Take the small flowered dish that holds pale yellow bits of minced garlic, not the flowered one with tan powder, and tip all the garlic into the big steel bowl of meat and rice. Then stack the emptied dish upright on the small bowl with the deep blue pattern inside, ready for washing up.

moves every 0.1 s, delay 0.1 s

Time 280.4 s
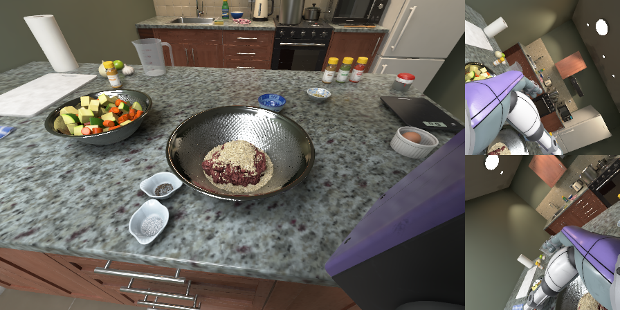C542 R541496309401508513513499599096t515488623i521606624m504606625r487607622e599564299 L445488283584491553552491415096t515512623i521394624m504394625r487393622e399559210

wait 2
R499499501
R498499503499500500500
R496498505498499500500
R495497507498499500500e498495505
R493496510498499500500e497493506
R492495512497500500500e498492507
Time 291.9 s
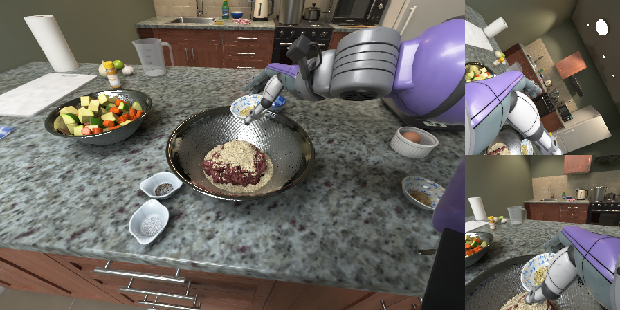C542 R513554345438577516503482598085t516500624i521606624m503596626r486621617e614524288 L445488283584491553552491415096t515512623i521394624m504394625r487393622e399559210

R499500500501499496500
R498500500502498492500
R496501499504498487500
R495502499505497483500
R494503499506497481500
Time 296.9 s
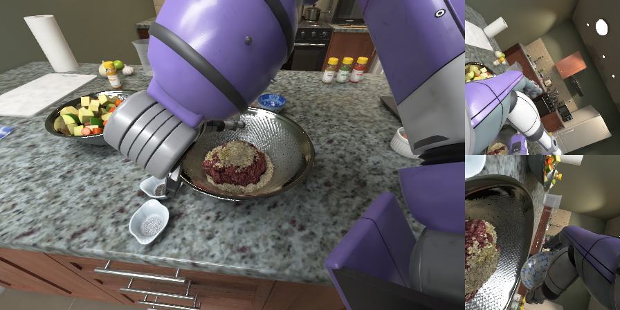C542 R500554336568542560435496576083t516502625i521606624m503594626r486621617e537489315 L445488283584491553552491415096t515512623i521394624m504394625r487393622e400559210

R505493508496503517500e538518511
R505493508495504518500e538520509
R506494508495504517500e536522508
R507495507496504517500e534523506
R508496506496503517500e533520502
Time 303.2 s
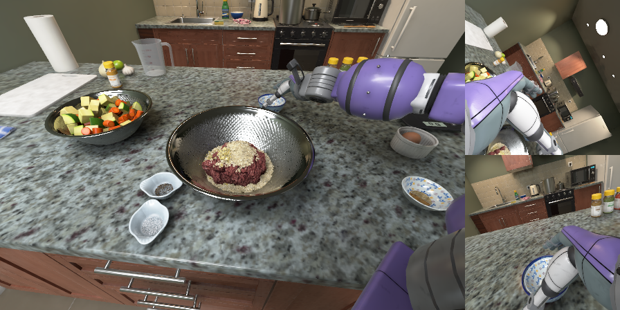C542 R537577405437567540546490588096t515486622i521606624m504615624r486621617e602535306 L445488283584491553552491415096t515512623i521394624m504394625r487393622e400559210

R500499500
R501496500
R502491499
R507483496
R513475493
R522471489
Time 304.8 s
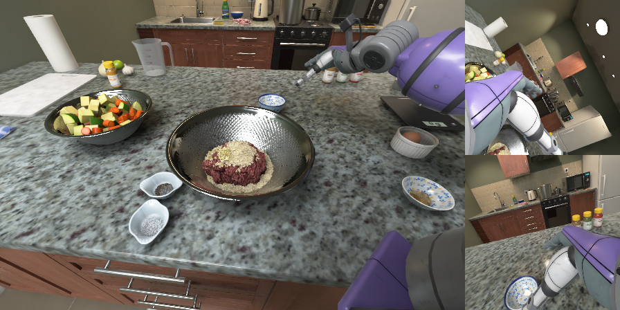C542 R557555394437567540546490588096t515486622i521606624m504615624r486621617e614538289 L445488283584491553552491415096t515512623i521394624m504394625r487393622e399559210

R500500500
hold
hold
hold
hold
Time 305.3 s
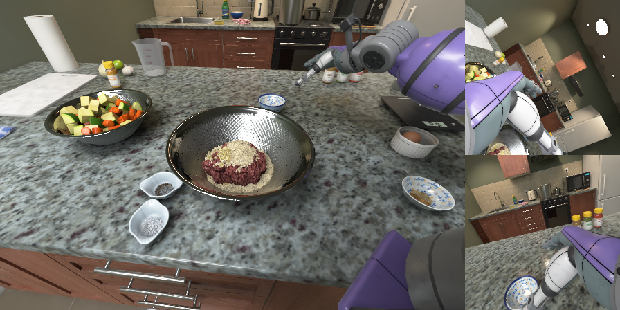C542 R557555394437567540546490588096t515486622i521606624m504615624r486621617e614538289 L445488283584491553552491415096t515512623i521394624m504394625r487393622e400559210

done
